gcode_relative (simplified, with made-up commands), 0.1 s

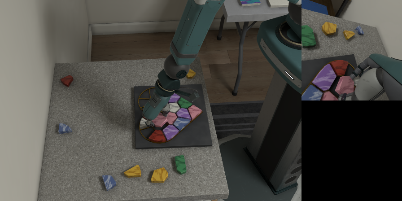R 512 -33 57, -24 -19 -95, 94 20 -28, 25, tips 15 19 125, 15 73 125, 7 45 63. Base. Camera 830 651 1063, -25 -59 -77, -92 39 0

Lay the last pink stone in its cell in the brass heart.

G91 G1 X0.0 Y0.0 Z0.0 A0.0 B0.0 C0.0 S9.5
